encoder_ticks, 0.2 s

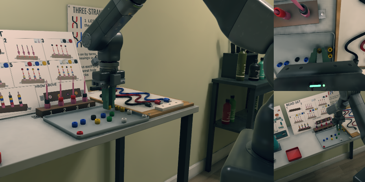R joints 11 56 73 0 52 5, 616 -176 29, 0 0 -100, -27 -96 0, 16. Torso joints 472. Camera 96 579 272, 47 -86 -20, -88 -48 3
2174,2681,2876,2047,2637,2101,16,472

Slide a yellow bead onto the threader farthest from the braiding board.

2154,2666,2841,2047,2688,2121,12,472
